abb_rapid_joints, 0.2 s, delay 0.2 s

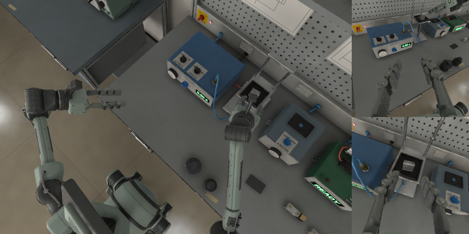R joints 105 21 -72 61 -114 75 31, 817 -109 276, 74 11 -66, 15 -99 0, 52. L joints 84 65 -21 119 -85 93 42, 484 244 344, 74 -43 -52, -34 -90 27, 44. Torso joints 230. Camera 416 -110 1061, 21 21 -96, 69 -73 -1
T_ROB_R: MoveAbsJ [105.4,21.3,-72.4,60.8,-113.7,75.3,30.8], vmax, fine, tool0;
T_ROB_R: g_MoveTo 51.8;
T_ROB_L: MoveAbsJ [83.6,64.8,-20.9,118.8,-85.0,92.7,42.1], vmax, fine, tool0;
T_ROB_L: g_MoveTo 43.7;
Set_torso [230.1];

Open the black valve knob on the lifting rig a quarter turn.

T_ROB_R: MoveAbsJ [105.9,32.6,-70.4,81.2,-111.7,82.6,38.6], vmax, fine, tool0;
T_ROB_L: MoveAbsJ [95.2,48.1,-38.0,104.1,-101.0,101.3,53.5], vmax, fine, tool0;
